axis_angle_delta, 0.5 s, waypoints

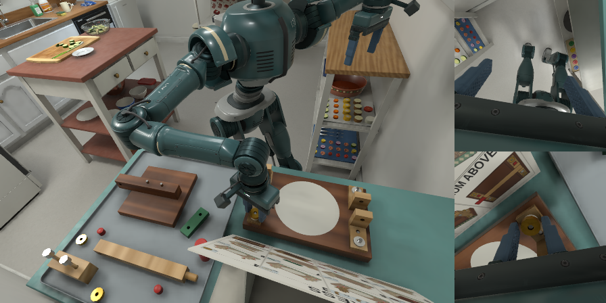R 425 -364 75, 2 1 -100, -98 -19 -2, 34. L 313 163 286, 0 0 -100, 0 -100 0, 110. Base. Camera 663 -563 613, -61 36 -70, 59 80 -10

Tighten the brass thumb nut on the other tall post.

right position: 0.0 0.0 0.0; rotation: 0.07 0.31 0.95 0.4; gripper: 2.0
left position: 0.0 0.0 0.0
base: 0.0 0.0 0.0
